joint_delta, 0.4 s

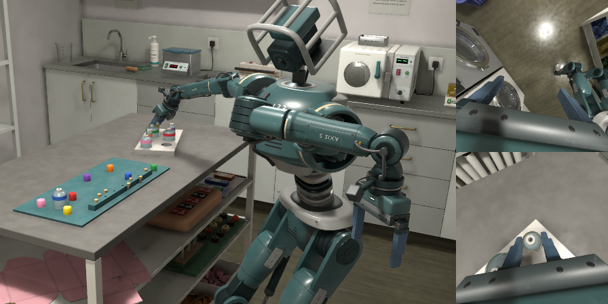R joints 95 101 -119 43 -68 35 -7, 204 -908 56, 34 -53 -78, -84 -55 0, 36. L joints 109 13 79 112 70 88 53, 164 571 203, 0 0 -100, 0 -100 0, 110. Torso joints 386. Base. Camera 817 1320 706, -38 -87 -32, -92 39 4

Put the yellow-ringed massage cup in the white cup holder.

R501501498501503497498516 B500500500
